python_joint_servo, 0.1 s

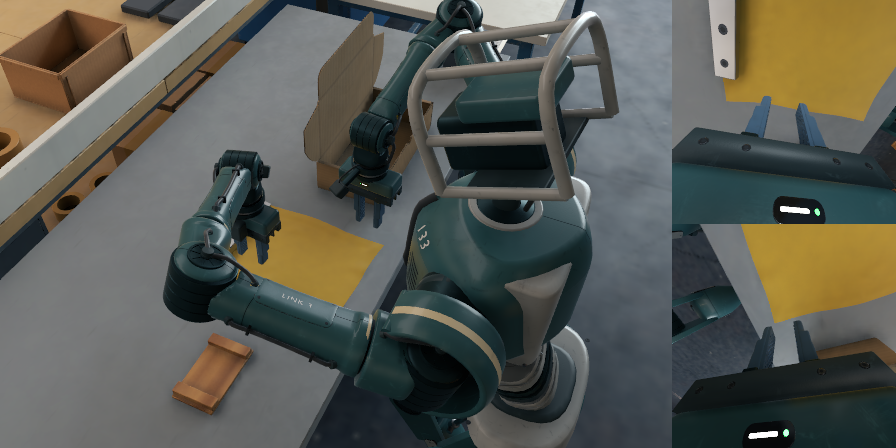R joints 114 50 -113 138 -82 76 -2, 299 -165 90, -1 0 -100, 100 -8 -1, 28. L joints 105 13 -108 89 105 -75 -23, 461 7 85, 1 -1 -100, -100 8 -1, 36. Torso joints 361. Base. Camera -58 711 1046, 31 -63 -72, -90 -43 -1
right.servo_j([1.998, 0.865, -1.974, 2.401, -1.428, 1.325, -0.031])
right.gripper.move(0.028)
left.servo_j([1.834, 0.227, -1.888, 1.547, 1.836, -1.316, -0.407])
left.gripper.move(0.036)
torso.move(0.361)
base.move(0.000, 0.000, 0.000)

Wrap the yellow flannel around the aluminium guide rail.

right.servo_j([1.956, 0.854, -2.003, 2.386, -1.488, 1.298, -0.023])
right.gripper.move(0.032)
left.servo_j([1.874, 0.296, -1.916, 1.759, 1.815, -1.271, -0.277])
base.move(0.000, 0.000, -0.001)
